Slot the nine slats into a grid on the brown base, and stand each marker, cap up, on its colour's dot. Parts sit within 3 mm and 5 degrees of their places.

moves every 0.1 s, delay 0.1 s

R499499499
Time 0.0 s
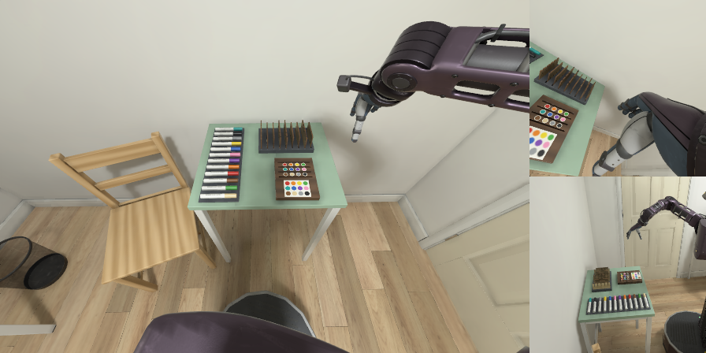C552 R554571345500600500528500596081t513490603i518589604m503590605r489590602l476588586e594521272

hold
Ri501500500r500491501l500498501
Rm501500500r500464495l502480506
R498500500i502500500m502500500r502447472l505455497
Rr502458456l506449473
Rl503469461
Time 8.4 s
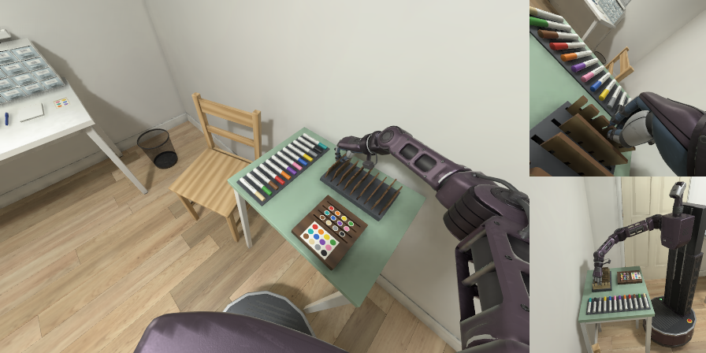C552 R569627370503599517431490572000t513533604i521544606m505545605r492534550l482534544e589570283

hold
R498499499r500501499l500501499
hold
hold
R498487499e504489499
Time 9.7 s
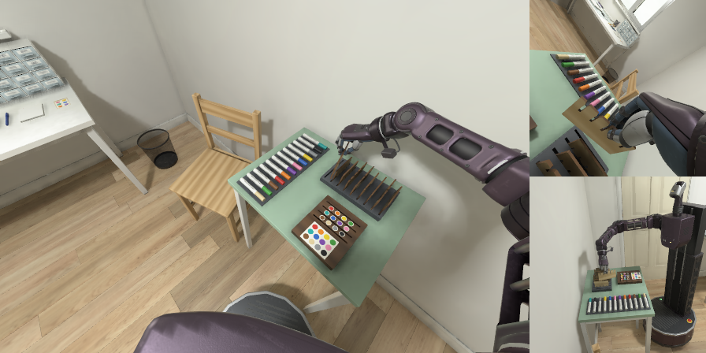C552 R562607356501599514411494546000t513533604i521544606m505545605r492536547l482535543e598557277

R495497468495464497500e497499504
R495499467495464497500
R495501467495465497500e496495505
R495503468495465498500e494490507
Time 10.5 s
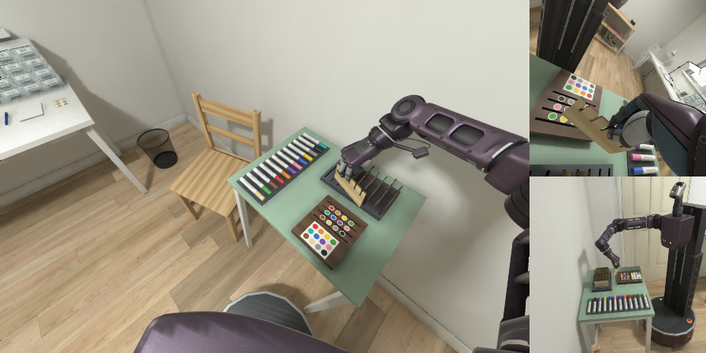C552 R560608333501600503407502464000t513532605i521544606m505545605r492536547l482535543e596552280

R496518471495469498500e480469515
R497524480497479498500e484489514
R498527490498489499500
R499519497
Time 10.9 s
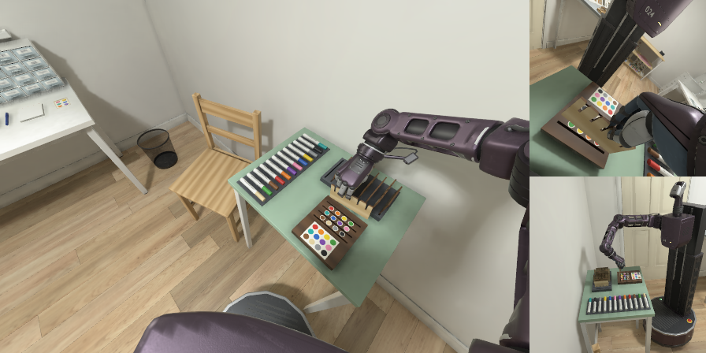C552 R559616324503600499425502434000t513532605i520544606m505545605r492536547l482535543e590543285

R499509499500499500500
hold
hold
Rt503515495m500495498
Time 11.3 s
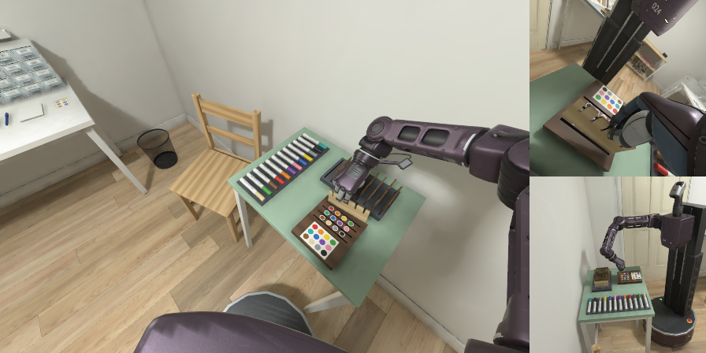C552 R559620324503600499426502433000t513532605i520544606m505545605r492536547l482535543e589546286

R499501500500501499500
R498503499501502499500
R497505499502503498500
R497505498503504498500
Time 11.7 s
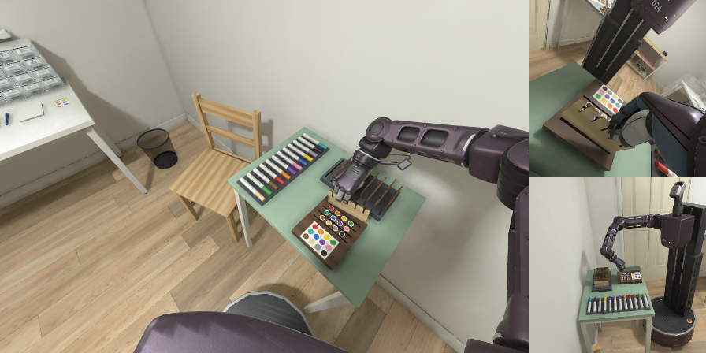C552 R559620324504600499425503434000t513533605i520544606m506545606r492536547l482535543e589546286

R497504497
R498502495
R499501494
R499501493
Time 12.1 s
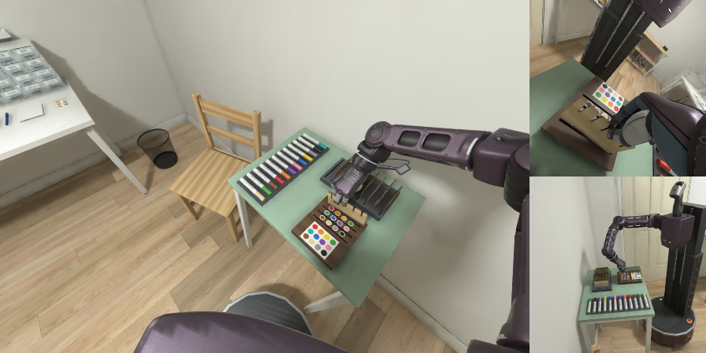C552 R558622323506600502423505436000t513533605i520544606m506545606r492536547l482535543e590546285

R500501495499500501500
R501501499499500503500
R503501503498500505500
R504501504498500506500
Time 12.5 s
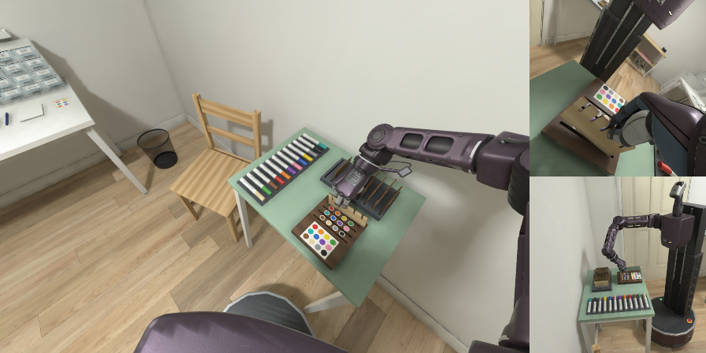C552 R559623322502600500423502437000t513533605i520544606m506545606r492536547l482535543e591547284

R504502504498500506500
R502502504499500506500
R500503504501500507500
R499504503503500508500t503515494m499493496e502506499
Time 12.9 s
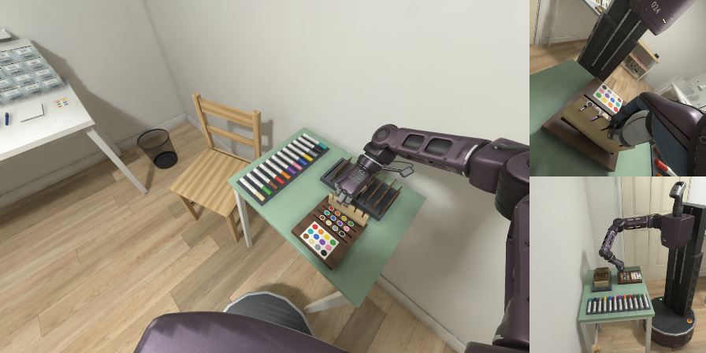C552 R560624323494600499423495436000t513533605i520544606m506545606r492536547l482535543e591552284

R500505500505500507500e505505496
R502505498506500505500
R502505496505500504500
R501505497
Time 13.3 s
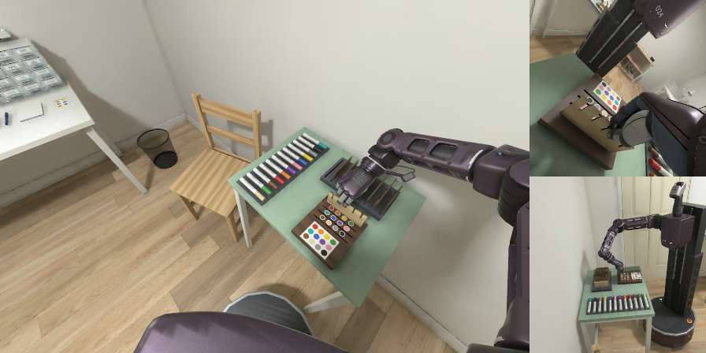C552 R560625324486599505424493436000t513533605i520544606m505545605r492536547l482535543e594553282

R500505498
hold
R499501499
hold
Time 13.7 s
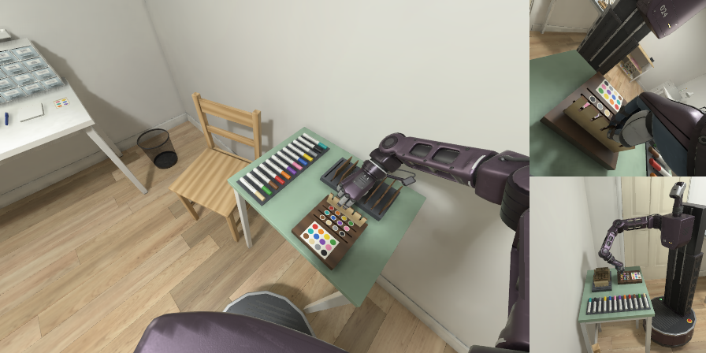C552 R561627323485599506424492436000t513533605i520544606m505545605r492536547l482535543e594554281

hold
Rt502509497i498495498m500496498
Rt500502500i500499500m500499500
Rt500498500i500502500m500502500
Rt500496500i500504500m500504500
Rt500494499i501510500m500506499r500500501l500499501
